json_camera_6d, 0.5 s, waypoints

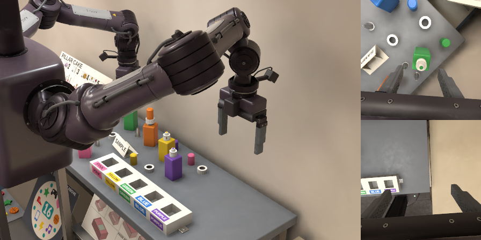R 144 45 1243, 0 89 46, 63 35 -69, 110. L -187 -90 1878, 0 89 46, 28 -44 85, 64. Base. Camera 920, 0 -89 -46
{"right": {"position": [0.144, 0.045, 1.243], "rotation": [0.777, -0.290, 0.559, 0.630, 0.354, -0.691], "gripper": 0.110}, "left": {"position": [-0.187, -0.090, 1.878], "rotation": [-0.960, -0.126, 0.249, 0.279, -0.441, 0.853], "gripper": 0.064}, "base": [0.000, 0.000, 0.000]}

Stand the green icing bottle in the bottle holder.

{"right": {"position": [0.144, 0.045, 1.243], "rotation": [0.777, -0.290, 0.559, 0.630, 0.355, -0.691], "gripper": 0.110}, "left": {"position": [-0.185, -0.028, 1.912], "rotation": [-0.952, -0.137, 0.275, 0.307, -0.437, 0.845], "gripper": 0.064}, "base": [0.000, 0.000, 0.000]}
